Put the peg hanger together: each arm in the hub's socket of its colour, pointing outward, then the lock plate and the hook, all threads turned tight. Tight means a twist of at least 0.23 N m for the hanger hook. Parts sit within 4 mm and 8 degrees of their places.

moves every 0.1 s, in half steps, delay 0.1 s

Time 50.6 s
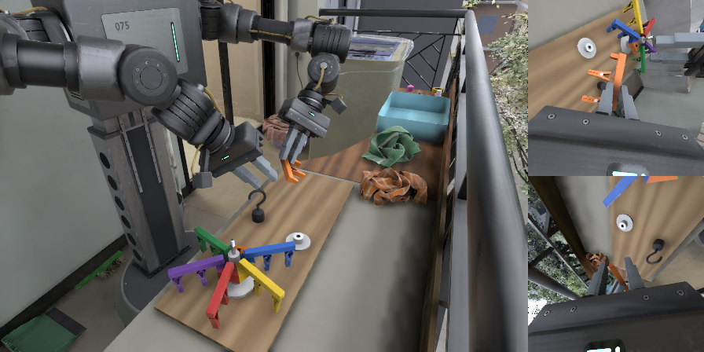C532 R499585380562574527422561512030e404517333 L506587401457572446425438477012e545541498

R528510529490482478500e514524503 L479482480506488513500
R529518521495492489500 L493492493
R524520513
R515514507 L500500500498500501500
hold
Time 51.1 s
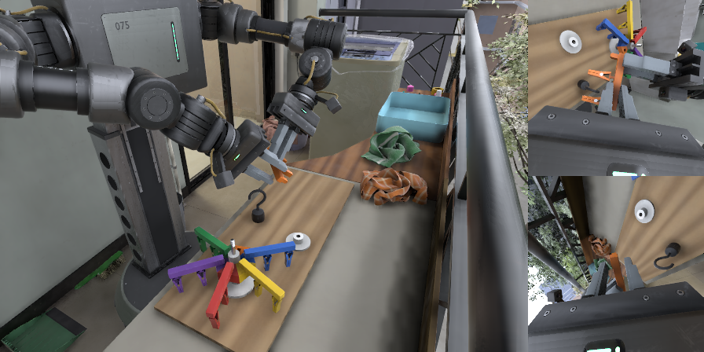C532 R505587386568567530431572498030e407521334 L503584397456571445432434469012e544541495

hold
hold
hold
R500500500500500500470
hold
hold
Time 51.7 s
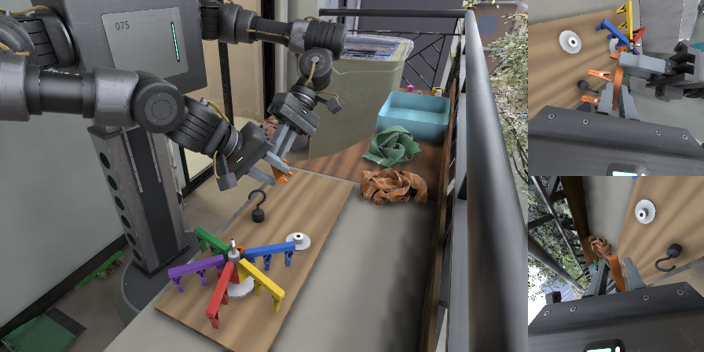C532 R506588386568567530431572498022e407522334 L503584397455570445432433470012e544541496

hold
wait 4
L500500500500500500526
hold
hold
hold
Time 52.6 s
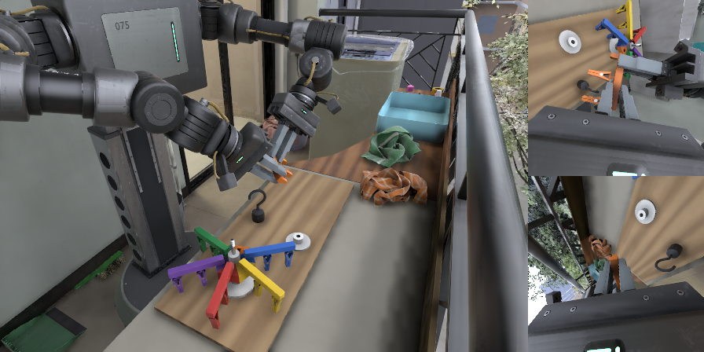C532 R506588386568567530431572498012e407522334 L503584397455570445432433470028e544541495

hold
hold
L502496503
L507488510
L514478517499500498500
R499500498501500502500 L520470522
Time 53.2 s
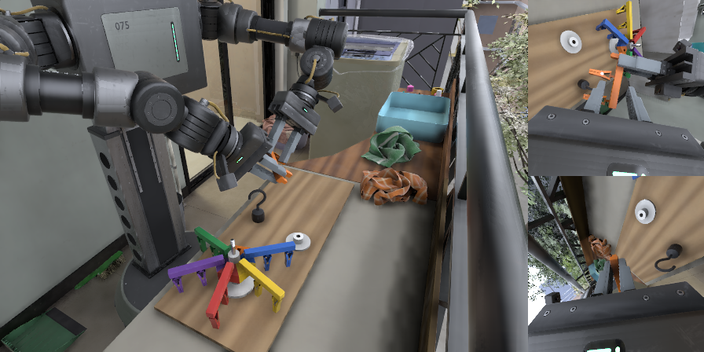C532 R506588386568567530431572498012e407522334 L503583398455571445432433470038e544541496

R494502495500502507500 L523480518498502490500
R486506483498506518500 L522508504494504480500
R474512469496510532500 L520546484489508464500
R464516455495516545500 L524580464486512449500
R455520446492520555500 L525602451486516437500e484522455
